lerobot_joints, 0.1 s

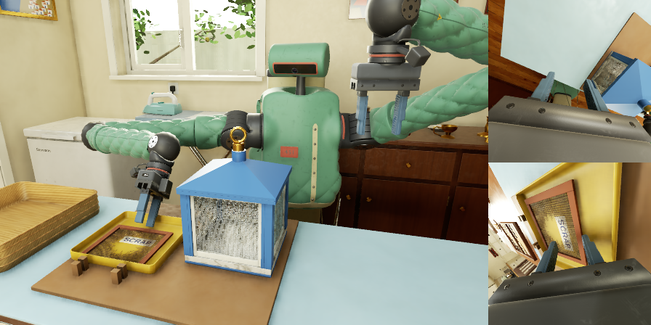R joints -30 88 37 142 -121 79 -24, 572 -455 51, 60 -14 -79, -77 19 -62, 47. L joints 121 34 -92 99 118 -101 68, 699 72 322, 0 0 -100, 0 -100 0, 56. Torso joints 453. Camera 1340 -159 455, -95 -4 -30, -4 100 -1
{"right_j1.pos": -30.5, "right_j2.pos": 88.0, "right_j3.pos": 37.0, "right_j4.pos": 141.7, "right_j5.pos": -120.9, "right_j6.pos": 78.8, "right_j7.pos": -23.6, "right_grip.pos": 43, "left_j1.pos": 120.8, "left_j2.pos": 33.8, "left_j3.pos": -91.5, "left_j4.pos": 98.9, "left_j5.pos": 117.9, "left_j6.pos": -101.0, "left_j7.pos": 67.5, "left_grip.pos": 51, "t1.pos": 452.6}

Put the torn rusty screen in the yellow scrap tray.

{"right_j1.pos": -28.8, "right_j2.pos": 87.2, "right_j3.pos": 38.3, "right_j4.pos": 142.6, "right_j5.pos": -118.5, "right_j6.pos": 81.3, "right_j7.pos": -24.5, "right_grip.pos": 63, "left_j1.pos": 120.8, "left_j2.pos": 33.8, "left_j3.pos": -91.5, "left_j4.pos": 99.0, "left_j5.pos": 117.9, "left_j6.pos": -101.0, "left_j7.pos": 67.5, "left_grip.pos": 51, "t1.pos": 453.0}
